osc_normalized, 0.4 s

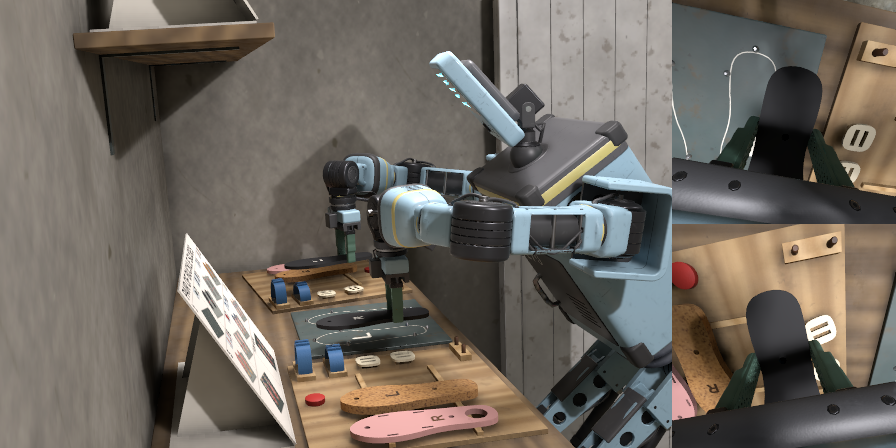R 494 -338 95, 0 0 -100, -20 98 0, 56. L 468 90 71, -1 1 -100, 5 100 0, 56. Base. Camera 793 1574 559, -14 -97 -19, -99 16 -6

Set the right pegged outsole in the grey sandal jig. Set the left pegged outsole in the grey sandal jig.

[0.000, 0.000, 0.000, 0.000, 0.000, 0.000, 0.02, -0.007, -0.600, -0.054, 0.000, 0.000, 0.000, 0.02, 0.000, 0.000, 0.000]
